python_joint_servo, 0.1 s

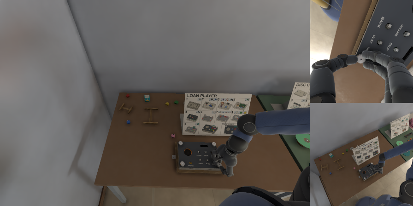R joints 66 79 -114 129 -53 -31 126, 353 -448 59, 0 1 -100, 100 8 0, 11, tips 0 -21 159, 15 10 161, -15 15 162. Torso joints 909. Base. Camera 130 -26 924, 66 -15 -74, -23 -97 0
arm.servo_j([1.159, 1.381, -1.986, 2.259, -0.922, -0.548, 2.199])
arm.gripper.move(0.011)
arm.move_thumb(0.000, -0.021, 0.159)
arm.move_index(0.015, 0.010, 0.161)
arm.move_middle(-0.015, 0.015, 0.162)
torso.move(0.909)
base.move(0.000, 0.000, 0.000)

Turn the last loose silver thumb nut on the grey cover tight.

arm.servo_j([1.157, 1.387, -1.983, 2.256, -0.914, -0.550, 2.213])
arm.gripper.move(0.000)
arm.move_thumb(0.000, -0.004, 0.149)
arm.move_index(0.015, -0.004, 0.152)
arm.move_middle(-0.015, -0.005, 0.149)
